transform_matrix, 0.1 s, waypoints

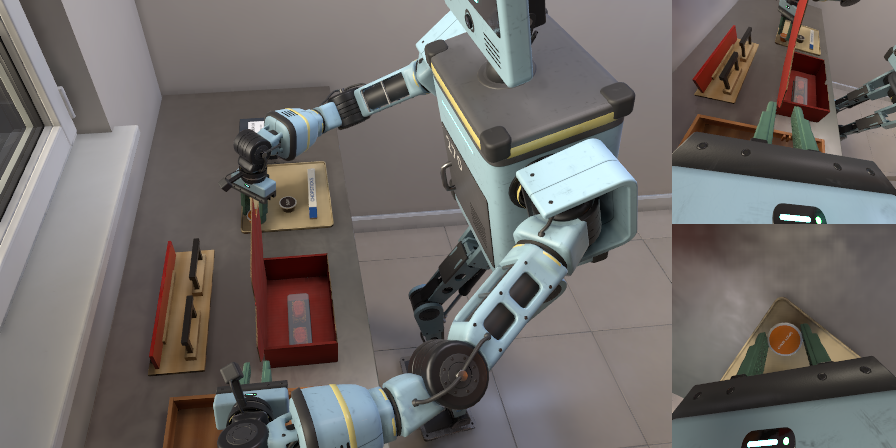R 553 -228 836, 10 11 -99, 70 -72 -1, 46. L 580 319 1008, -9 -86 -50, -100 10 1, 22. Base. Camera 530 771 1841, -13 -67 -73, -98 20 0
right matrix: 0.708 0.699 0.102 0.553 0.690 -0.715 0.113 -0.228 0.151 -0.010 -0.988 0.836; gripper: 0.046
left matrix: -0.039 -0.995 -0.089 0.580 -0.500 0.097 -0.860 0.319 0.865 0.012 -0.502 1.008; gripper: 0.022
base: 0.000 0.000 0.000

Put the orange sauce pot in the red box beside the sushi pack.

right matrix: 0.709 0.698 0.101 0.550 0.689 -0.716 0.112 -0.225 0.150 -0.010 -0.989 0.846; gripper: 0.044
left matrix: -0.039 -0.995 -0.089 0.579 -0.500 0.097 -0.860 0.319 0.865 0.011 -0.502 1.008
